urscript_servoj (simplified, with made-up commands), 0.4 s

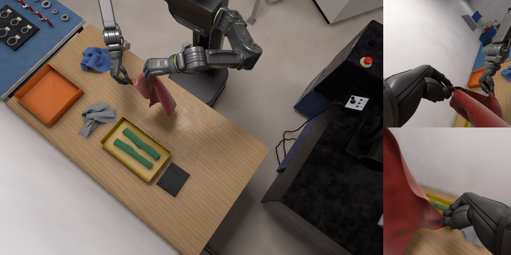R joints 136 27 -137 96 -63 16 -117, 601 -35 1081, 2 60 -80, 100 6 7, 0, tips 12 35 105, 18 40 105, 5 42 106, -10 38 102, -23 40 91. L joints 123 41 -87 70 130 -59 -20, 585 124 1296, 25 -41 -87, -51 71 -48, 0, tips 13 -45 101, 19 -50 107, 4 -34 100, -11 -39 102, -23 -40 92. Torso joints 649. Base. Camera 877 506 2095, -24 -16 -96, -55 84 0
right: servoj([2.3694, 0.4778, -2.3956, 1.6799, -1.1000, 0.2783, -2.0474])
right: rq_move(255)
right: set_thumb([0.012, 0.035, 0.105])
right: set_index([0.018, 0.040, 0.105])
right: set_middle([0.005, 0.042, 0.106])
right: set_ring([-0.010, 0.038, 0.102])
right: set_little([-0.023, 0.040, 0.091])
left: servoj([2.1418, 0.7131, -1.5115, 1.2245, 2.2642, -1.0254, -0.3455])
left: rq_move(255)
left: set_thumb([0.013, -0.045, 0.101])
left: set_index([0.019, -0.050, 0.107])
left: set_middle([0.004, -0.034, 0.100])
left: set_ring([-0.011, -0.039, 0.102])
left: set_little([-0.023, -0.040, 0.092])
set_torso([0.649])
set_base([0.000, 0.000, 0.0000])

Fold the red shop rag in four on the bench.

right: servoj([2.5511, 0.4702, -2.4526, 1.7550, -1.4052, 0.4759, -1.7731])
right: set_thumb([0.018, 0.074, 0.080])
right: set_index([0.014, 0.018, 0.093])
right: set_middle([0.004, 0.030, 0.099])
right: set_ring([-0.010, 0.039, 0.102])
right: set_little([-0.023, 0.040, 0.092])
left: servoj([2.1699, 0.6841, -1.6353, 1.2309, 2.1189, -0.9350, -0.1716])
left: set_thumb([0.018, -0.070, 0.083])
left: set_index([0.016, -0.023, 0.094])
left: set_middle([0.004, -0.035, 0.100])
